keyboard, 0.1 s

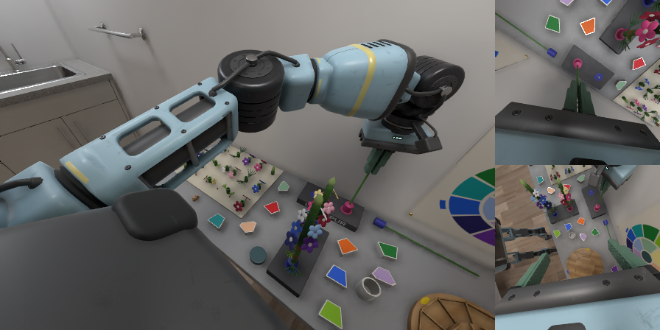R 366 131 103, -29 91 30, 71 -1 71, 110. L 310 320 342, 0 100 1, -96 0 27, 4. Base. Head 44 42. Camera 520, 0 67 74, 100 0 0

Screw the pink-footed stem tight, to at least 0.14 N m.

L> e12 x4
